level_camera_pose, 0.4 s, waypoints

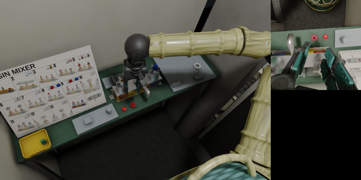R 44 685 460, -1 100 0, -99 -1 -12, 37. Base. Camera 832, 7 84 54, 100 -8 0
R511671365499600500401499488037 B500500500

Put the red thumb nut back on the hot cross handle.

R514695362500600500407499463037
